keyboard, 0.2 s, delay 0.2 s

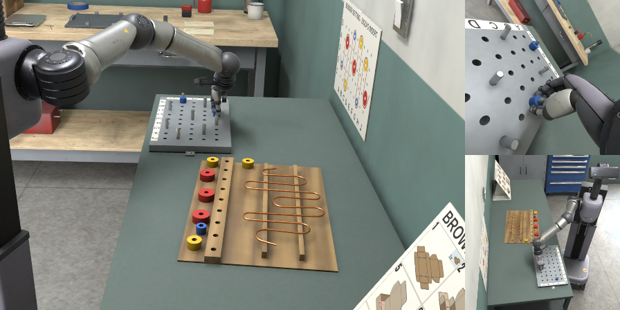R -22 651 1676, 0 100 0, -16 0 99, 16, tips 12 23 105, 20 52 105, 5 52 106, -8 36 47. Base. Camera 689, 2 43 90, 100 -4 0

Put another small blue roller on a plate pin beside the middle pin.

> r7 z21 thumb 1 -9 0 index 0 9 0 middle 0 10 0 ring 0 0 3
